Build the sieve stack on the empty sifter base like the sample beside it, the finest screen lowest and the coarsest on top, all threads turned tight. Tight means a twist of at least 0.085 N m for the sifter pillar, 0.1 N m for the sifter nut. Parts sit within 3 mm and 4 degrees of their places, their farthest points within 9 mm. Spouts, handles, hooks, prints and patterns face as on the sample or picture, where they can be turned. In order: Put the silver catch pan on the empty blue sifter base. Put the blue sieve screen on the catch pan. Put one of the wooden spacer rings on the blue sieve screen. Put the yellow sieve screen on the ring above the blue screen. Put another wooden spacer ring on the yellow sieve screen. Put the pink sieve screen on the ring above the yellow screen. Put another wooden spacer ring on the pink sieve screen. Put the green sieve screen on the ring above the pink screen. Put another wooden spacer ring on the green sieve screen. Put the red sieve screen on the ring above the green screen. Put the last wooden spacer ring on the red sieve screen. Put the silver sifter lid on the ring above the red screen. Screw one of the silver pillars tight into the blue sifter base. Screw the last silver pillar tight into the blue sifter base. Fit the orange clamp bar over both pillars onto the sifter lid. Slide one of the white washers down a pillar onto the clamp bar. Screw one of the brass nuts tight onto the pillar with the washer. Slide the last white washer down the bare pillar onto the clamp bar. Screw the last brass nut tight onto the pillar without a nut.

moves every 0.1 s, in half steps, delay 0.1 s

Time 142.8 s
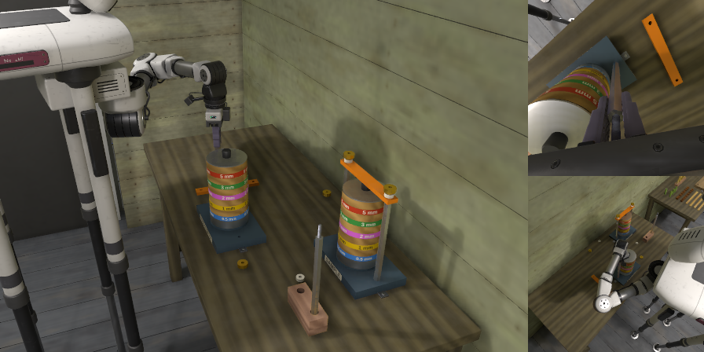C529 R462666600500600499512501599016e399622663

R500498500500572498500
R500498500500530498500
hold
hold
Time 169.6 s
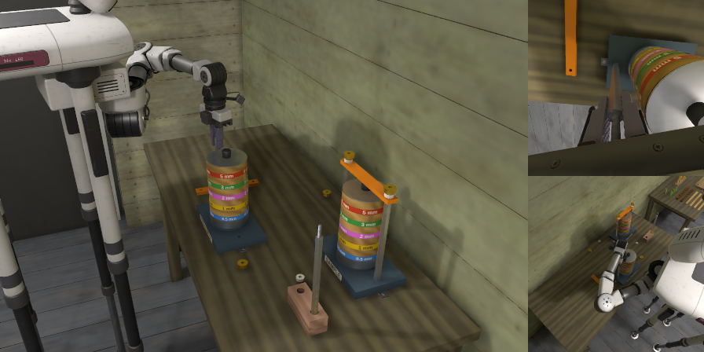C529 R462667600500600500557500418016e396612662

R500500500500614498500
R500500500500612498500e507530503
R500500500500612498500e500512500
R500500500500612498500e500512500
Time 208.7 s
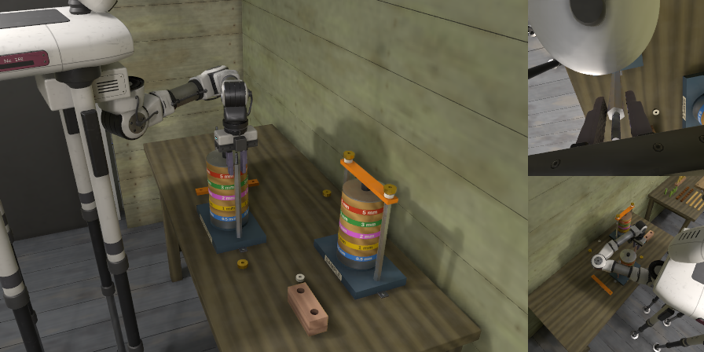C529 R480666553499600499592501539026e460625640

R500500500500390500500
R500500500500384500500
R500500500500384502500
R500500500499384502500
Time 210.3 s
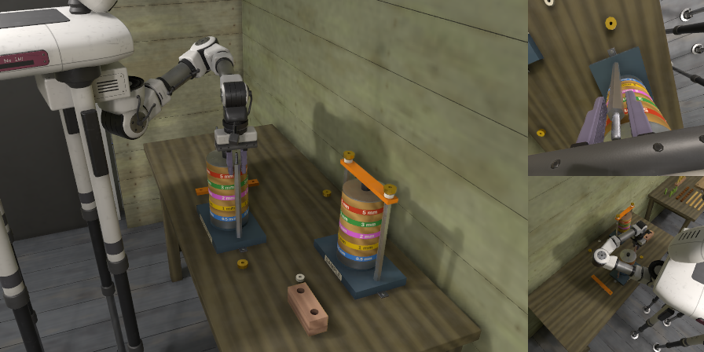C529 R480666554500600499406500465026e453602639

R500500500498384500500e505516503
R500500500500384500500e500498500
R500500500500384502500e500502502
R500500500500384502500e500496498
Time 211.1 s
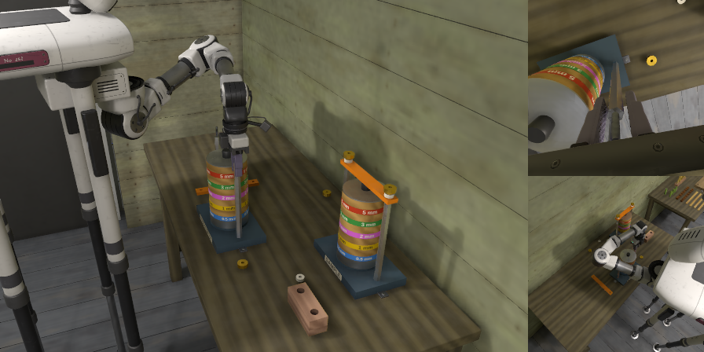C529 R480666554500600499538500408026e453602640

R500500500500428500500
R500500500500470500500
R500500500
R500500500500500500474
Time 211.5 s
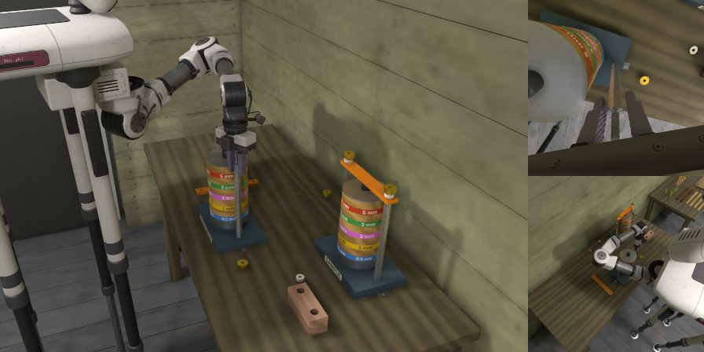C529 R480666554500600499579500439026e453603640

hold
R500500500
hold
hold
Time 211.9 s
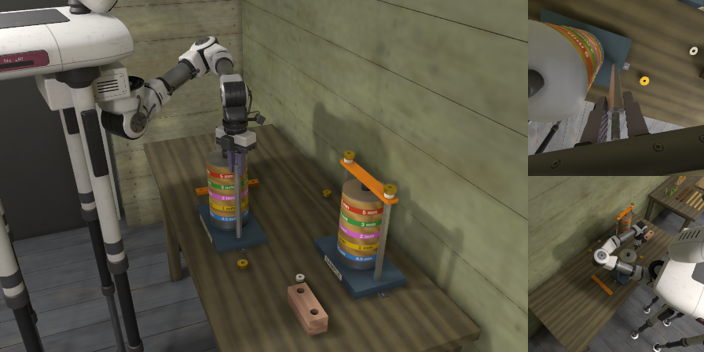C529 R480666554500600499579500439016e453602640

hold
R500500500500508500500
R500500500500544500500e509524502
R500500500500586500500
R500500500500610500500
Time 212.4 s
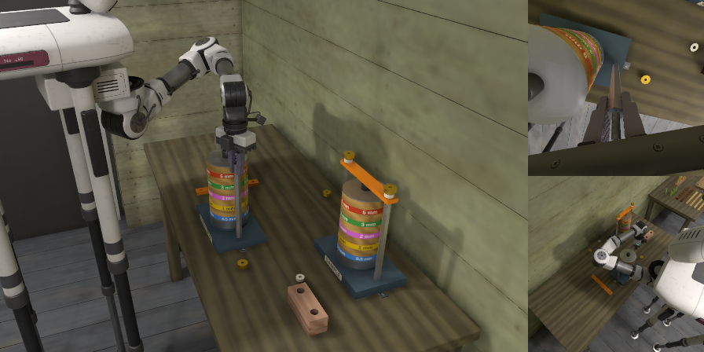C529 R480666554500600500572500431016e454604640

R500500500500616500500
R500500500500616500500
R500500500498616500500e513546501
R500500500498616500500
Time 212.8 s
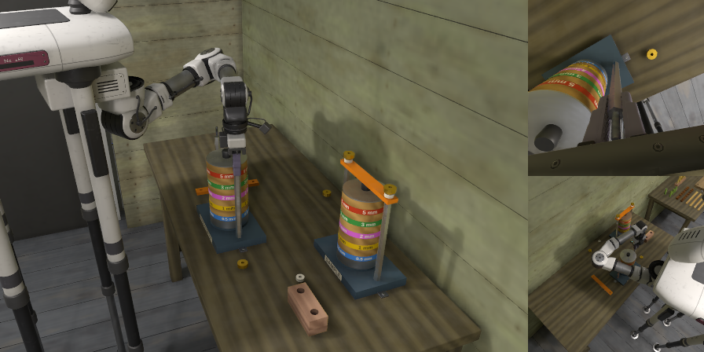C529 R480666554500600500502500400016e457612640

R500500500498616500500
R500500500498616500500
R500500498498616500500e500508502
R500500498498618500500
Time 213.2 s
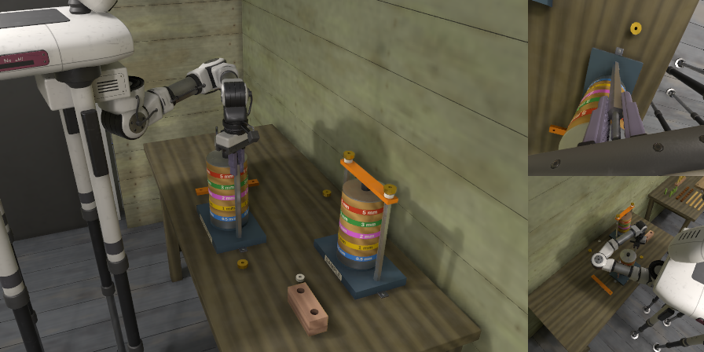C529 R480666554499600500430500429016e459620640

R500500498498618500500e500508502
R500500500500616500500e499498502
R500500500498616500500
R500500498498616499500e496494501
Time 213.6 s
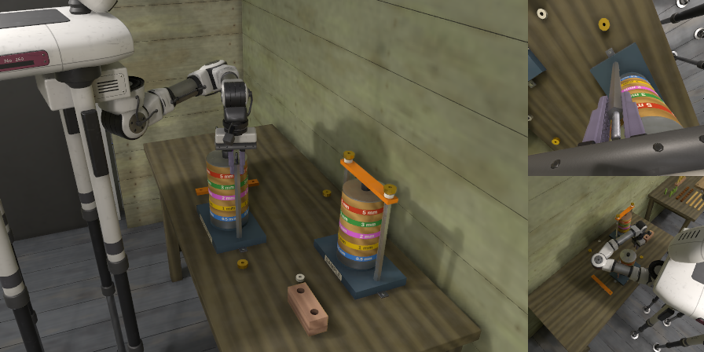C529 R480666554499600500400499502016e459620640

R500500498500616500500e500494500
R500500500500616498500
R500500500500618498500e499504502
R500500500500618498500e498492499
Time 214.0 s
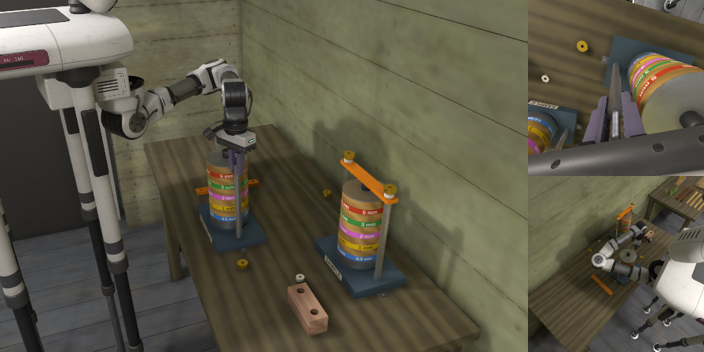C529 R480666554499600499432500573016e459621640

R500500500500616498500
R500500498500616498500e500502500
R500500500500612498500e498492499
R500500500500588498500
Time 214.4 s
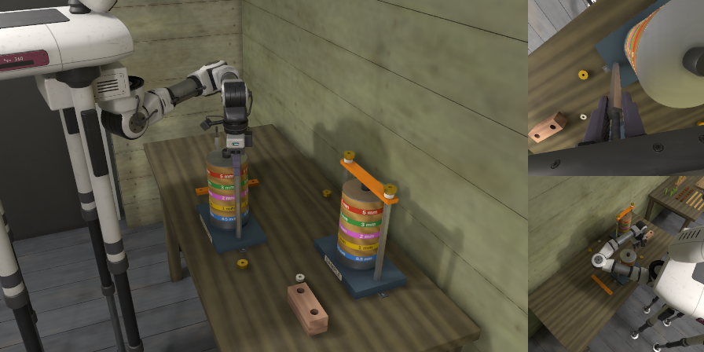C529 R480666554499600500506500600016e459621640

R500500500500560500500
R500500500500544500500
R500500500498538500500
R500500500498526500500
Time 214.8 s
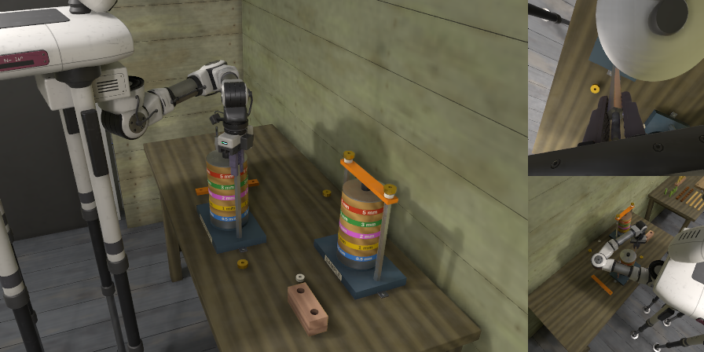C529 R480666554499600500552500586016e460621640

hold
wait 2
R500500500500502500513
hold
hold
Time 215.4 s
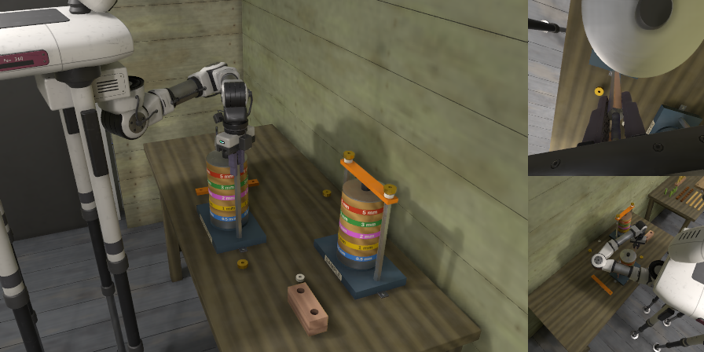C529 R480666554499600500561501580017e460622640

hold
hold
hold
R500492500
R500476500e496476501
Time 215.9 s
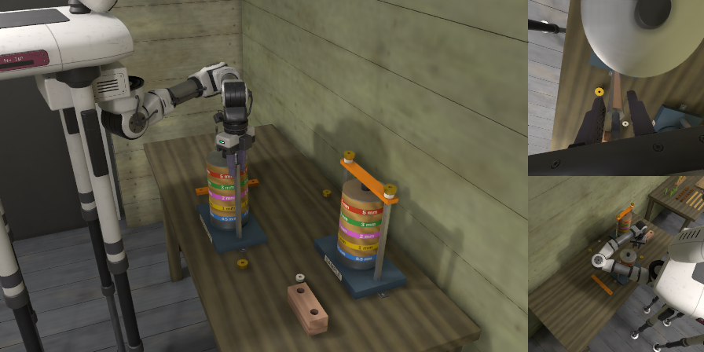C529 R480666554499600500561501579030e460623640

R500460498e488446503
R500450498e486438501
R498444499e491452496
R500442500e495466495
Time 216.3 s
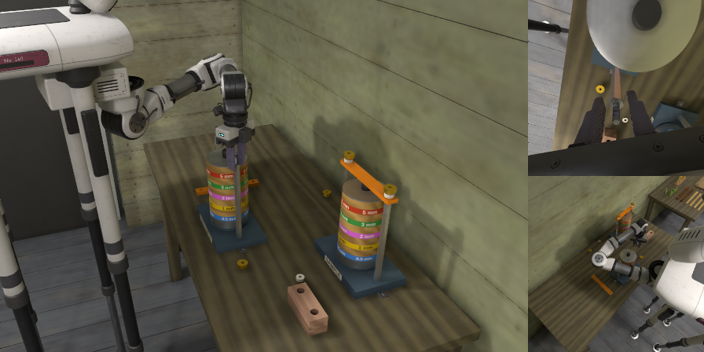C529 R480659554499600500561501579030e458614640

R499442506500498500500
R502440518500494500500
R505458546500486500518e451466528
R508492580500474500500e418474552
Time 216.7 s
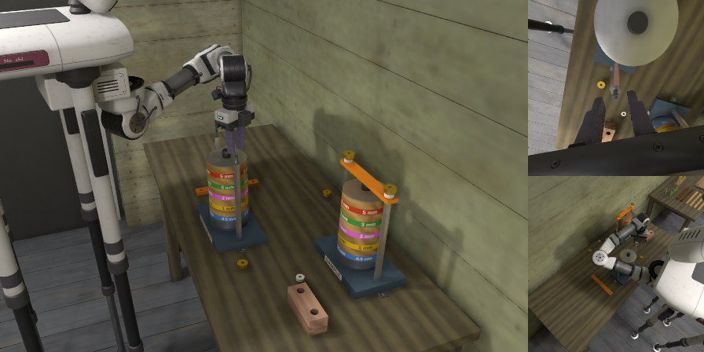C529 R480647555500600500560501580030e456608640

R508520607500466500500e400500566
R504532616500464500500e400526566
R502532615500464500500
R498534613502464500500
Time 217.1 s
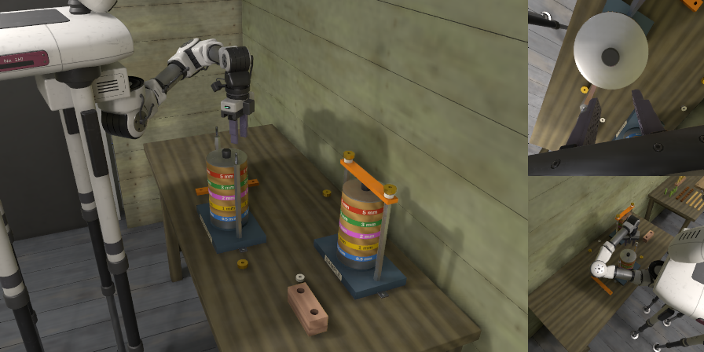C529 R482648574500600499542501591048e438607651

R494532614502462500500
R487532614502462500500e390510532
R483532613500462500500e384492521
R477532612500464500500e386496514
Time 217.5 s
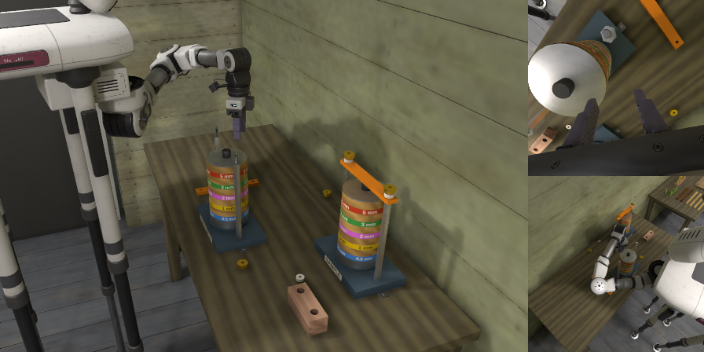C529 R480655597500600499517501598048e418613660

R470532610500464500500
R461534606502464500500
R457544598502466500500
R457558590502468500500
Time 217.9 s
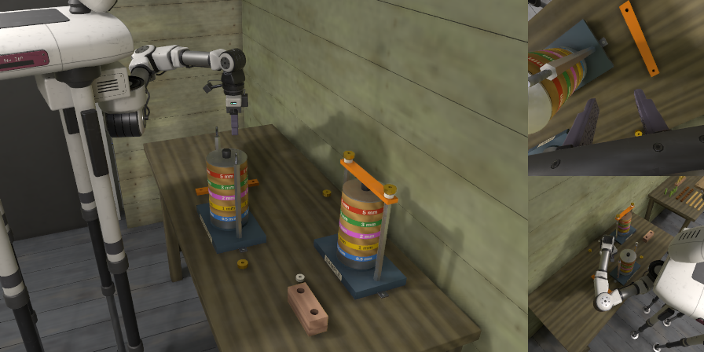C529 R474662619500600499492501600048e396615662

R464578576500474500500
R472596558500480502500
R480608539500486502500
R487612526502490500500
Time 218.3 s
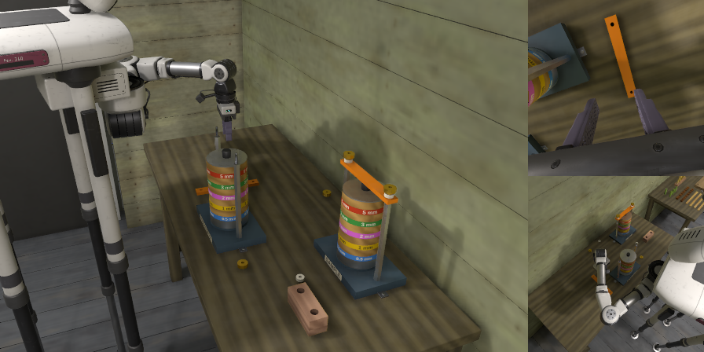C529 R466677634500600499473501596048e380625661

R493612516
R498608509500498500500
R499592504
R500568500
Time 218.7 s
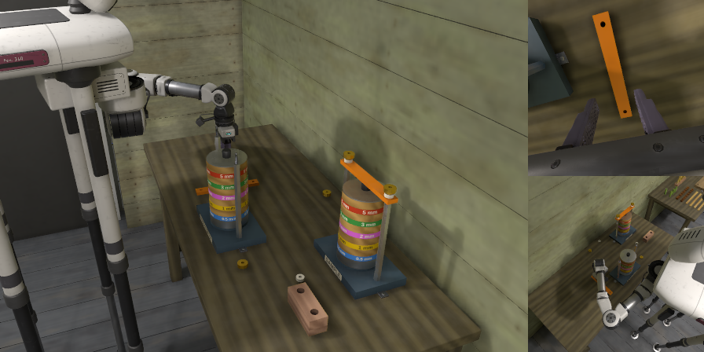C529 R464699638500600499469500595048e377635661

R500540500
hold
hold
hold
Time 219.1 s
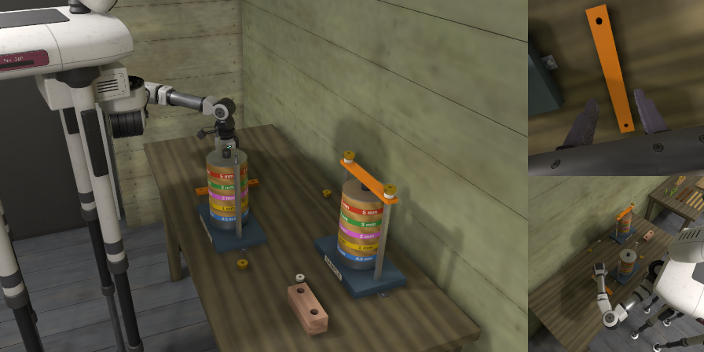C529 R464709638500600499469501595048e378640661

hold
R500512500
R500526500500498500500
R500542498e501526498
R500548498e501534496
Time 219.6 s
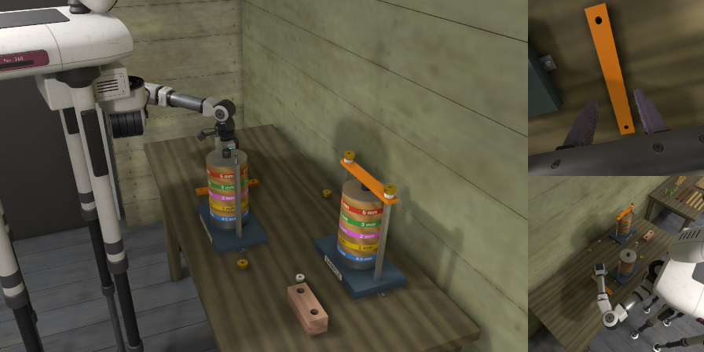C529 R464711638500600499469501595048e378641661

R500548498e499530496
R500542500
R500538500
R500534500
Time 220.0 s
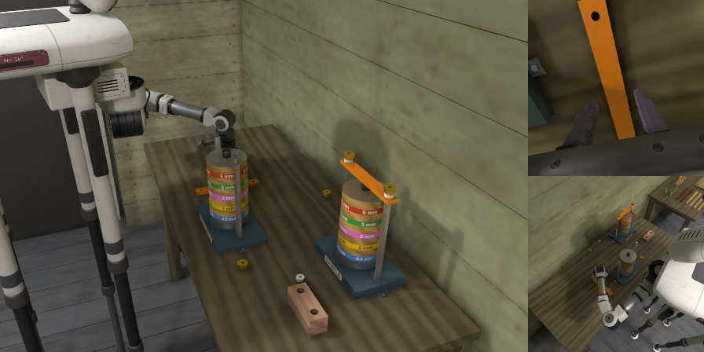C529 R464721638500600499468501595048e378646660

R500532500
R500526500
R500516500
R500506500
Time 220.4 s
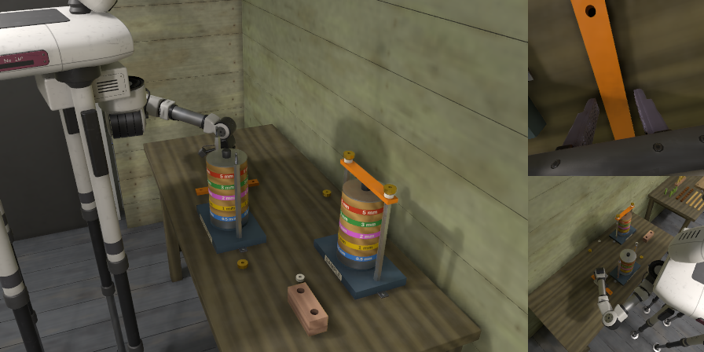C529 R464727638500600499468500595048e379649660

hold
R500500500500500500460
R500500500500500500460
R500500500500500500460
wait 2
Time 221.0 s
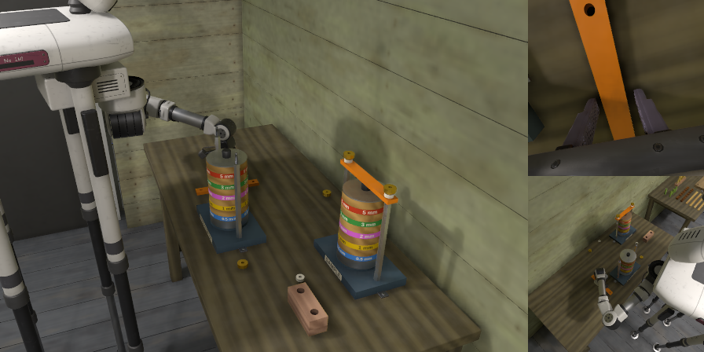C529 R464728638500600499468500595044e379650659

R500500500500500500463
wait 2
R500496500
R500482500
R500462500
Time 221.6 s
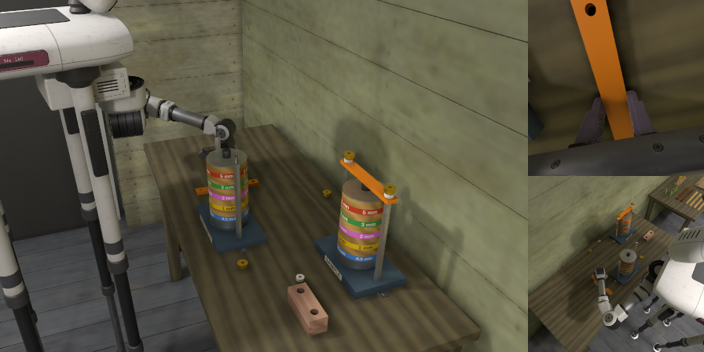C529 R464728638500600499468501595030e379650659

R500430500e493470504
R500404500e489460505
R500386500
R500380498
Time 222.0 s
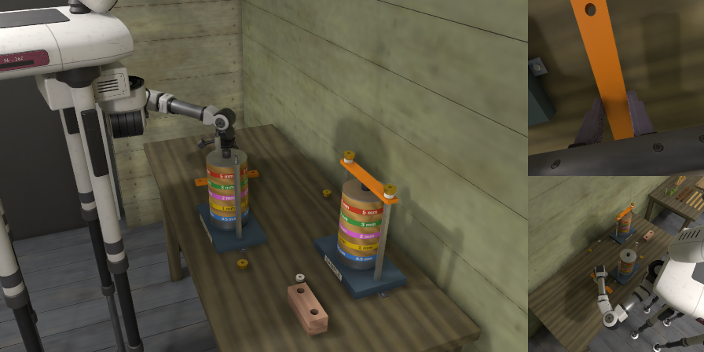C529 R464716638500600499468500595030e378644660

R500378498
R500378498
R500380500e502448500
R500380498500498500500e500446498
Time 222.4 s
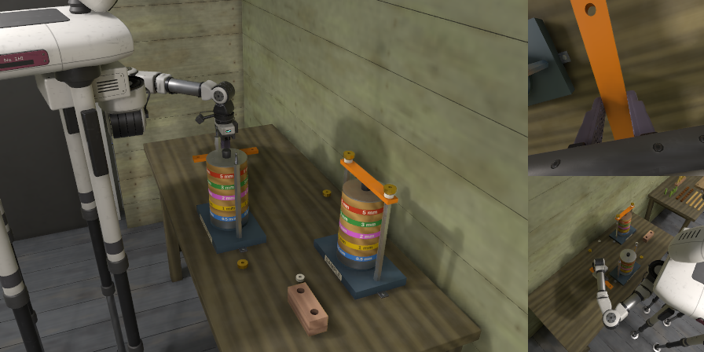C529 R464691638500600500468500595030e377631661

R500380492500492500500
R502382481500486500500
R504390466500476500500
R504404456500466500500
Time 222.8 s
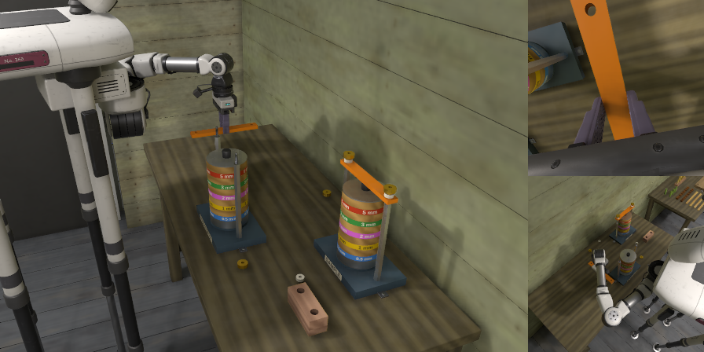C529 R464667636500600500463500593030e378619660

R505422450500462500500
R506440445500460500500
R506456445498460500500
R506466445498458500500
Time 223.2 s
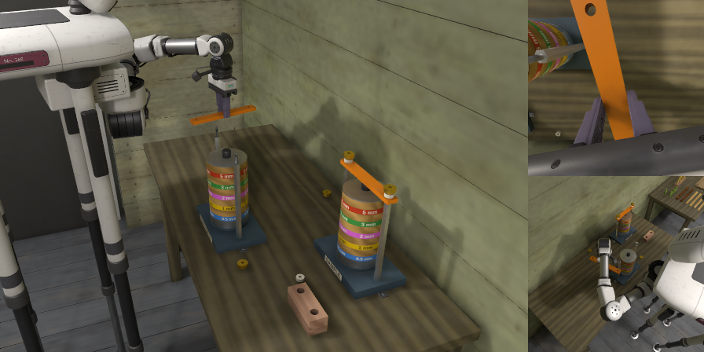C529 R465650627500600500441500581030e382606658

R506474447500458500500
R506478445500458500500
R504484446500460500500e530478495
R506486445498460500500e535490500
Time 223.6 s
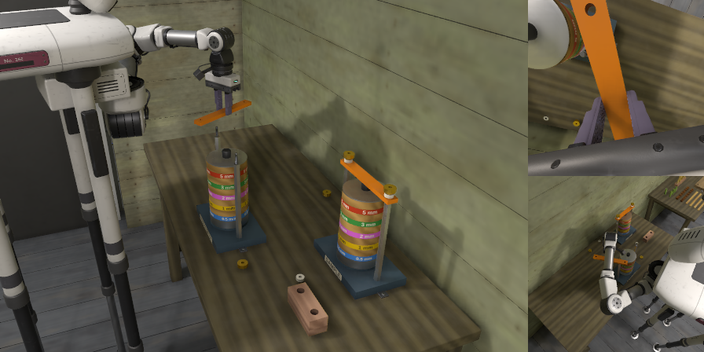C529 R467645616500600500420500560030e387596655

R506490447498458500500e543504507
R506492445500458500500e544496502
R506494445500458500500e548502503
R506494445500458500500e545496500
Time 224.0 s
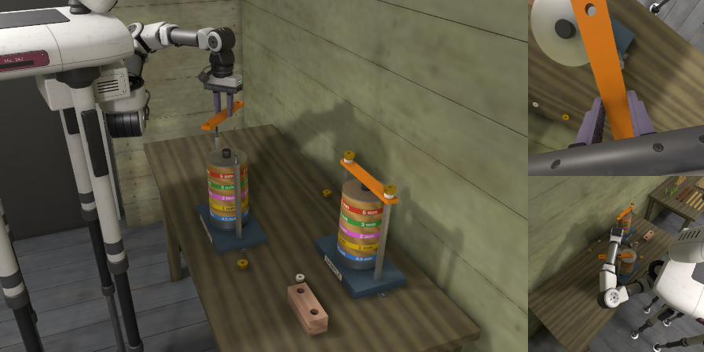C529 R468643605500600499406500535030e395595656

R506496445500458500500e550502503
R506496445500460500500e549494497
R506496445500460500500e552498496
R504494446498458500500e549492491
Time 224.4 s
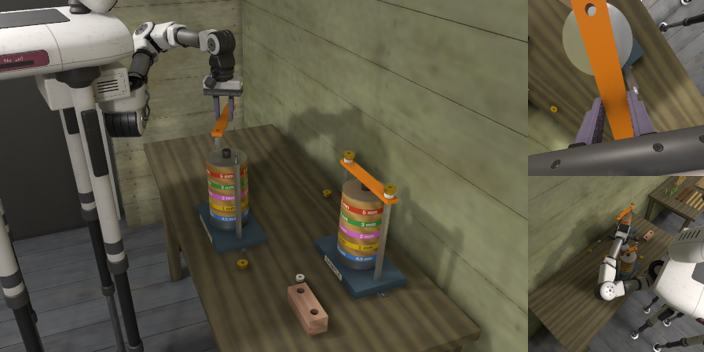C529 R469642594500600500400500507030e405594656

R506494445500458500500e556498493
R506496447500458500500e560506494
R505508452500462500500e558512493
R503518460500468500500e541502490
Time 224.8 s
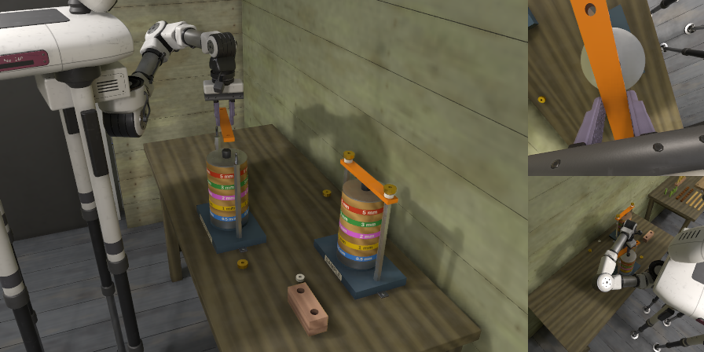C529 R470641583499600500402499478030e416594654

R502522475500482500500
R502518489
R500516500
R500512502
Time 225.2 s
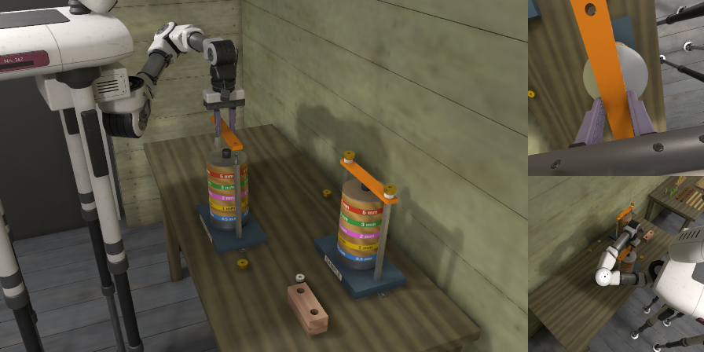C529 R471645577499600500407499464030e422594652

R500506500
hold
hold
hold
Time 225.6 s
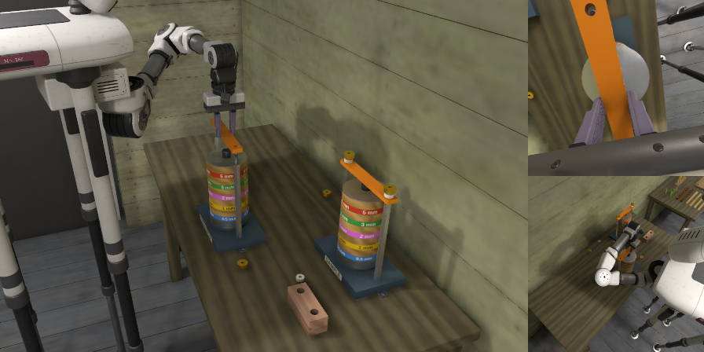C529 R471647577499600500407499464030e422595653

R500504500500498500500e505508503
R500508500500496500500e510518506
R500512500e514528509
R500512500e512528509
R500512500e508520506
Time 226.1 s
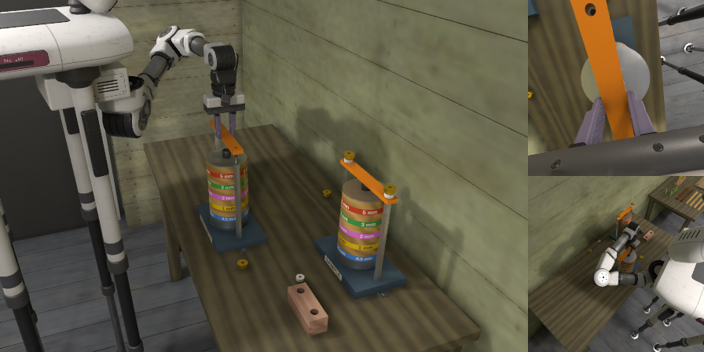C529 R471648577499600499407499462030e424598654

R500510500
R500506500
hold
hold
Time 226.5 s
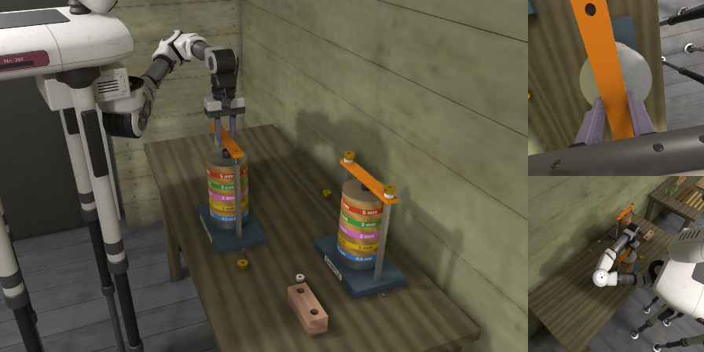C529 R471651577499600500407499462030e425601654

hold
R500508498
R500520498
R498526500
R498526500
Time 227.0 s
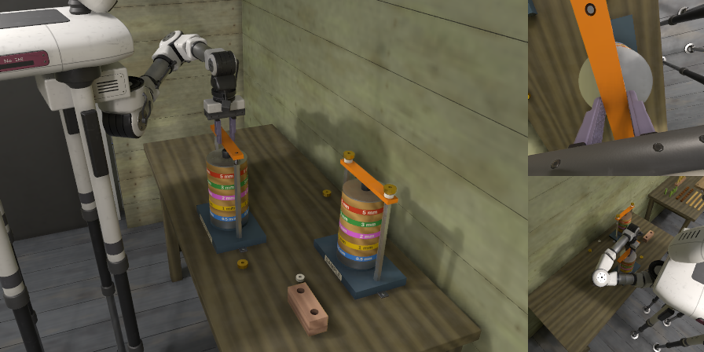C529 R471653577499600500407499462030e426602654

R500520500
R500516500500500500514
hold
hold
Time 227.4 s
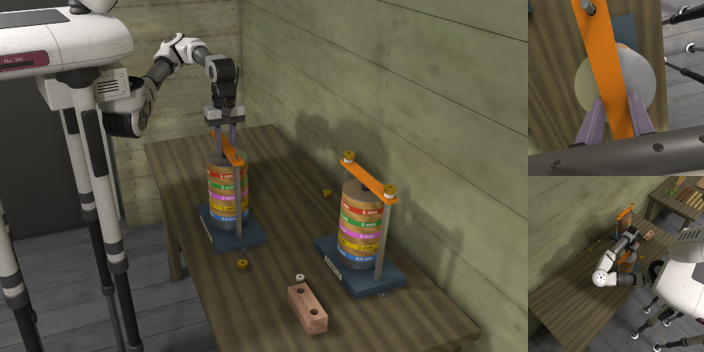C529 R471657577499600500407499463030e426603655

hold
hold
hold
R500498500
R500488500
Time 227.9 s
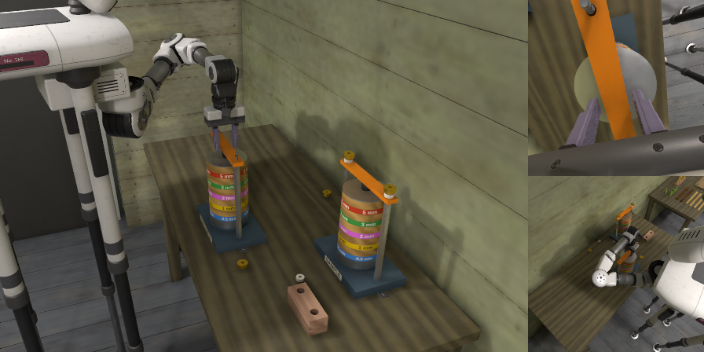C529 R471657577499600500407499463044e426603655

R500474500
R500454500
R500442498
R500446498500500498500
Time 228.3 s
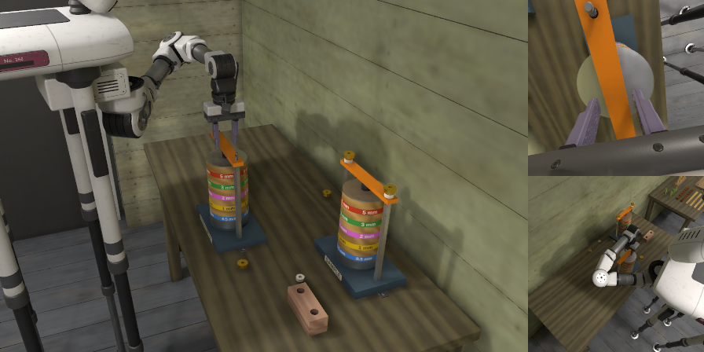C529 R471653577499600500407499463044e425602654

R500460500
R500480502
hold
R500500500
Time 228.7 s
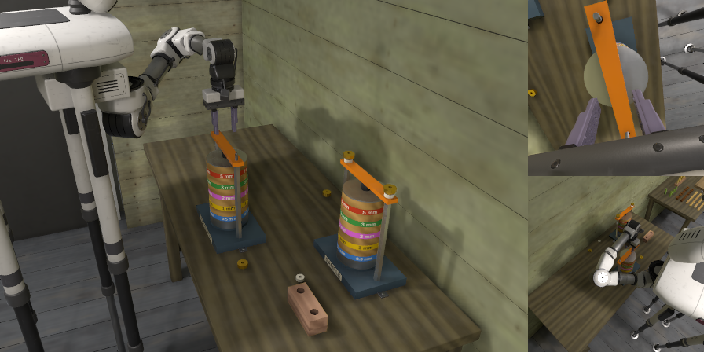C529 R471644577500600499407500462044e425598653

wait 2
B501502500
B504509500
B508518500
B512527500
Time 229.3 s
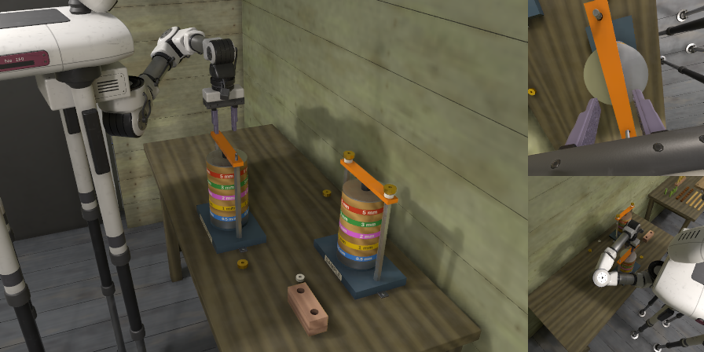C529 R471644579500600500407500463044e424598655

B515533500
B517538499
B518539499
B518537500
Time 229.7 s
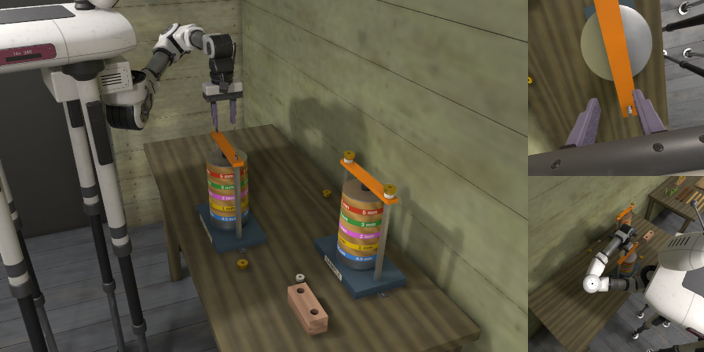C529 R469644594500600499407500463044e423598668

B515532500
B512525500
B508517499
hold
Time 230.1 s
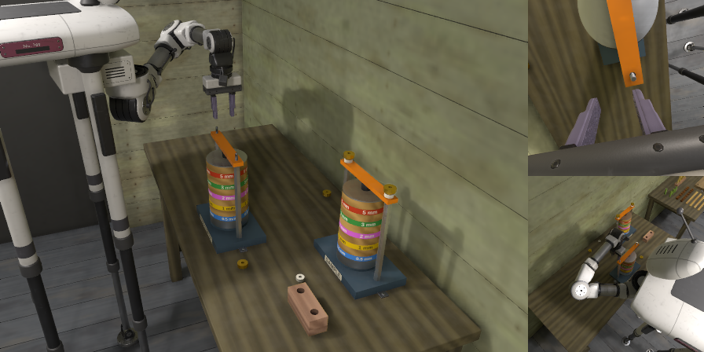C529 R467644607500600499407500463044e421598683

hold
hold
hold
hold
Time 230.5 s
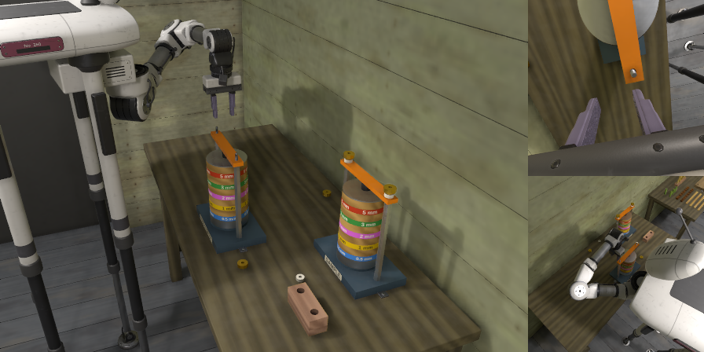C529 R467644608500600499407500463044e421598685

hold
hold
hold
R504484499
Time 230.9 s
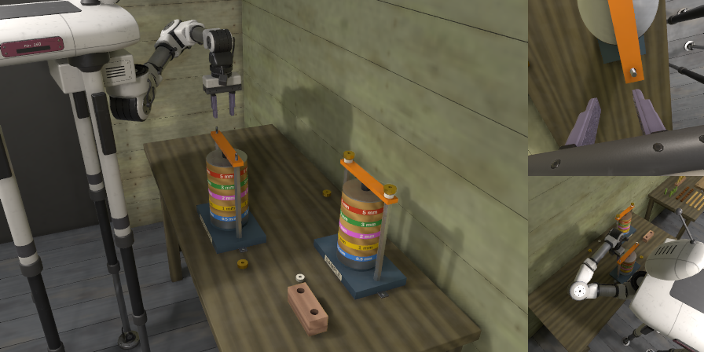C529 R467644608500600499407500463044e421598685

R512474497500498500500
R537494493500490500500
R565528489500484500500
R587556486500480500500
